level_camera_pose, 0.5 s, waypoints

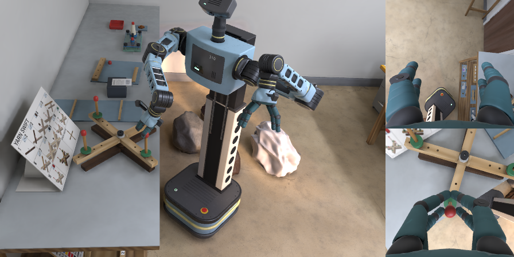R -144 975 1215, -38 91 19, 46 0 89, 0, tips 19 -5 130, 19 8 131, -19 19 131, -19 -17 131. L 296 761 1017, -9 88 -47, -98 -16 -12, 112, tips 19 66 131, 19 -66 131, -19 -66 131, -19 66 131. Base. Camera 1196, 5 61 79, 100 -7 0
R464744554462591519546500589000t500500500i500500500m500500500r500500500 L574690504491588453402484488112t500500500i500500500m500500500r500500500 B500500500

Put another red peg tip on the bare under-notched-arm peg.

Rt500502499i500497498m500495498r500505499
